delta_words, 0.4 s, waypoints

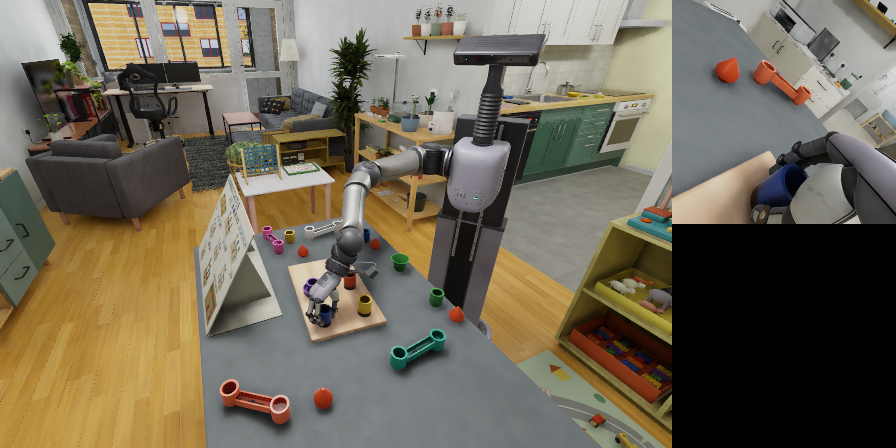R -30 599 582, 2 99 -16, -78 -8 -62, 28, tips 13 17 104, 20 55 105, 6 60 105, -8 36 47. Base. Camera 636, 0 49 87, 100 0 0

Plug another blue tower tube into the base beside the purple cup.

R right 1 up 31 away 3 tipaway 1 open 24t500490500i500515501m500511500r500497506 B500500500
